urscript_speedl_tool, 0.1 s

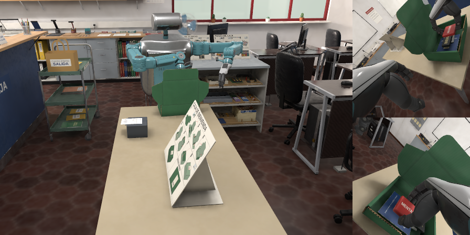R 51 584 1857, 0 100 0, 17 0 -98, 40, tips 15 8 124, 21 63 126, 4 63 126. L 308 553 1887, 0 100 0, 36 0 93, 66, tips 15 -6 124, 21 -88 125, 4 -87 125. Base. Camera 715, 0 39 92, 100 0 0

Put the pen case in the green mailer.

speedl(in_tool([0.067, 0.118, 0.113, 0.00, 0.00, 0.00]), a=5) # right
rq_move(187) # right
set_thumb([0.000, 0.000, 0.000]) # right
set_index([0.000, 0.000, 0.000]) # right
set_middle([0.000, 0.000, 0.000]) # right
speedl(in_tool([0.000, 0.000, 0.000, 0.00, 0.00, 0.00]), a=5) # left
rq_move(80) # left
set_thumb([0.000, 0.000, 0.000]) # left
set_index([0.000, 0.000, 0.000]) # left
set_middle([0.000, 0.000, 0.000]) # left
set_base([0.000, 0.000, 0.00])
